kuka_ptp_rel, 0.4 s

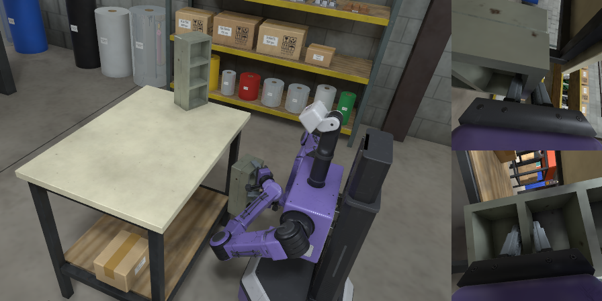R joints 67 76 37 133 -108 86 16, 355 -212 154, 94 34 -2, 3 0 100, 28. L joints 55 4 90 120 -44 78 142, 354 -232 342, 67 -74 -5, 5 -2 100, 22. Torso joints 290. Camera 42 1116 1366, 27 -78 -57, -92 -38 8

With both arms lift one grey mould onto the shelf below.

R: PTP_REL {A1 4.78, A2 -9.63, A3 4.95, A4 -6.62, A5 13.53, A6 -2.35, A7 1.78}
R: GRIP(18.2)
L: PTP_REL {A1 2.48, A2 6.28, A3 4.39, A4 -4.73, A5 8.12, A6 -13.60, A7 6.19}
L: GRIP(0.0)
